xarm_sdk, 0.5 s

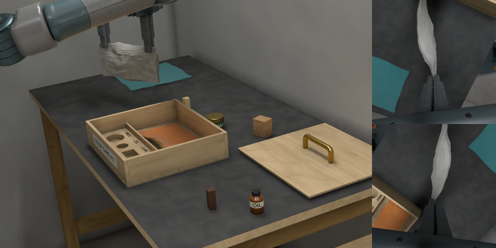R 604 -314 219, 0 0 -100, 100 -8 0, 3. L 618 -126 219, 0 0 -100, -100 7 0, 2. Base. Camera -991 -1417 741, 79 49 -38, 50 -86 -9
right.set_servo_cartesian([603.7, -314.1, 219.2, 179.9, -0.2, 85.7])
right.set_gripper_position(17)
left.set_servo_cartesian([618.2, -125.8, 218.6, -180.0, 0.0, -94.1])
left.set_gripper_position(17)
base.move(0.0, 0.0, 0.0)

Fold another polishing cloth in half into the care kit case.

right.set_servo_cartesian([600.2, -350.5, 217.7, 179.9, 0.2, 90.1])
right.set_gripper_position(0)
left.set_servo_cartesian([600.9, -159.8, 218.4, -180.0, -0.4, -90.4])
left.set_gripper_position(0)
